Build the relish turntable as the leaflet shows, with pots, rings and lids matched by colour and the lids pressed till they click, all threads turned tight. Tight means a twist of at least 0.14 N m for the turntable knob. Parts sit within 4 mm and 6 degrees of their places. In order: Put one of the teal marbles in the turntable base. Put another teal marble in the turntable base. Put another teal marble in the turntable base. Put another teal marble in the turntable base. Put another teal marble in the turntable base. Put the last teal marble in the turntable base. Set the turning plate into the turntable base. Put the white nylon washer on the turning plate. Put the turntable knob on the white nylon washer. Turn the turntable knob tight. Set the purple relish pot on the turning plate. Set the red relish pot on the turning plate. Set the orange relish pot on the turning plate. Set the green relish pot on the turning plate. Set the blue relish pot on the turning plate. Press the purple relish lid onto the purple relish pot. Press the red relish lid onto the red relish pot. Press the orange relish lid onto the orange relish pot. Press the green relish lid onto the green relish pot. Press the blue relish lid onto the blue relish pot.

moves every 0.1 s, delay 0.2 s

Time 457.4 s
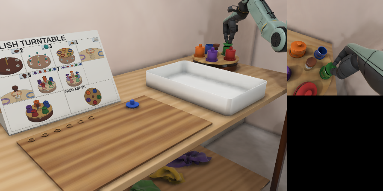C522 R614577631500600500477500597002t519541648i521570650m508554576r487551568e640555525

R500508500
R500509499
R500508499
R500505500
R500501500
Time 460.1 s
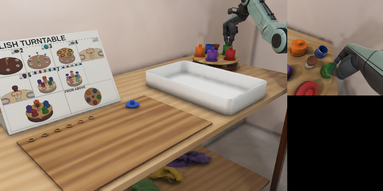C522 R614578631500600500477500597005t519539649i521571650m508554576r487551568e640556525

R500487500t500495500i499505500m500499503r500499503
R500484500t500496500i499505500m500499504r500499506
R500487500m500499509r500499506
R500492500m500500506r500499507
R500496500m500501505r500499506
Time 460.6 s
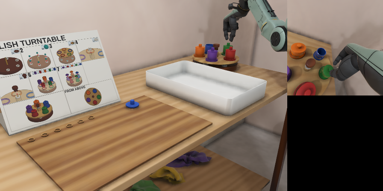C522 R614571631500600500477500597012t519534649i521577650m508553581r487550573e640554527

R500498500m500500503r500499504
Rm499500503r500499502
hold
Rm500500502
Rm500500502
hold
Rm500500501
R499500499t501498500i500502500
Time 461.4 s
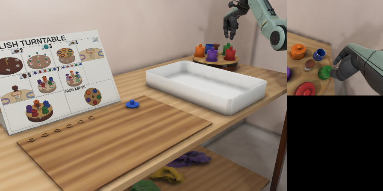C522 R614570631500600500477500597012t519534649i520578650m508553589r487548579e639553528

R496500495500498500500
R490499489500497500500t500499500
R481499479500495500500
R472499469500493500500
R467499463500491500500
R464498461499490500500
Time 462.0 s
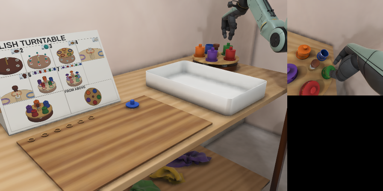C522 R608570624500600500471500596014t520533649i521579650m508553590r487548579e637557522

R463499461499490500500
R463499461499490500500
R464499460499490500500
R463498460499490500500
R463498461499490501500
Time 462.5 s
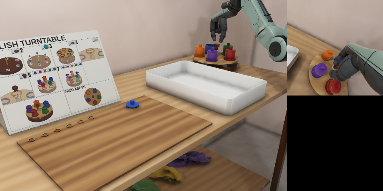C522 R589569602500600501454499589014t519533649i521579650m508553590r487548579e632562511

R464499460499490501500
R464498460499490500500
R463498461499490500500
R463499461499490500500
R464500461499490501500
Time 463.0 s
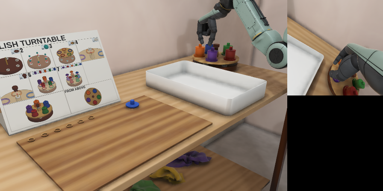C522 R569568580501600501438500578014t519533649i521579650m508553590r487548579e627565502

R464502461499490501500
R464504461499490500500
R464507461500490500500
R464509461500490501500
R464511461499490501500
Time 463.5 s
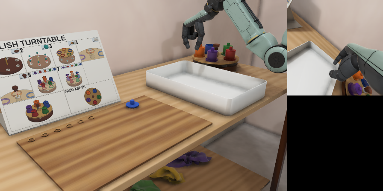C522 R549569558501600500424500565014t519533649i521579650m508553590r487548579e622566494

R465513462499490501500
R465514462499490501500
R465514462500491500500
R466514463500491500500
R466514463499490501500
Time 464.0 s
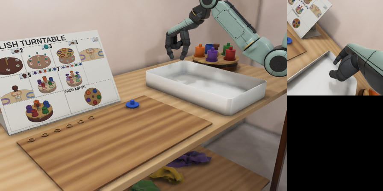C522 R529576536501600500413500550014t519533649i521579650m508553590r487548579e617566487

R465514462499490501500
R465514462500491501500
R465514463500491501500
R465514462499490501500
R465513462499490501500
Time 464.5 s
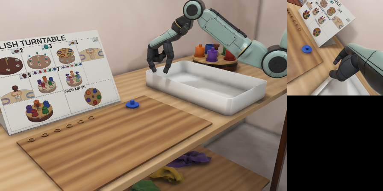C522 R510584514501600501406501533014t519533649i521579650m508553590r487548579e610565482

R465513463500491501500
R467513465500491502500
R471512469500492502500
R479508478500495501500
R488504488499497501500
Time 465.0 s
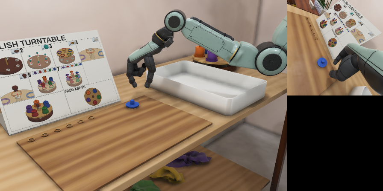C522 R491591494501600500401501515014t519533649i521579650m508553590r487548579e600560477

R494501495
hold
R500500500
hold
hold
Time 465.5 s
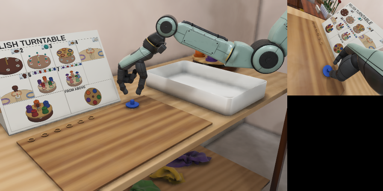C522 R486593488500600500401500512014t519533649i521579650m508553590r487548579e598559476

hold
hold
R500505500
R500511500
R500516500
R500517501
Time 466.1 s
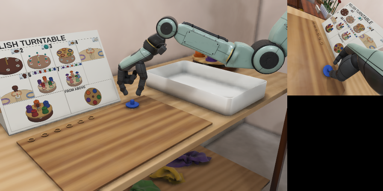C522 R486596488500600500401500512014t519533649i521579650m508553590r487548579e599560476

R500513500
R500509500
hold
hold
hold
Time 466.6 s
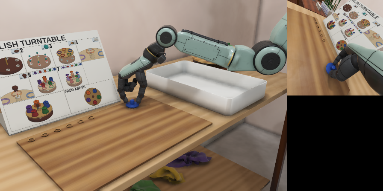C522 R486602488500600500401500512014t519533649i521579650m508553590r487548579e600560476

R500500500t500504500i500497500
Rt500506500i500496500
Ri500496500
Rt500505500i500495500
Rt500504500i501495500
Rt500504500i501495500
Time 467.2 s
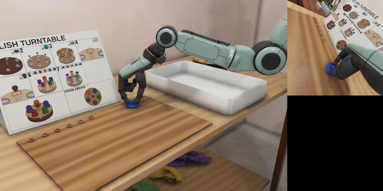C522 R486602488500600500401500512006t520539649i521575650m508553590r487548579e600560476

Rt500502500i500499500
Rt500503499i500497499m500500499r500500499
Rt500505498i500495498m500499496r500500497
Rt500506498i501494498r500500496
R500498500m500500496r500500496
R500495500i501495499m500500496r500500497
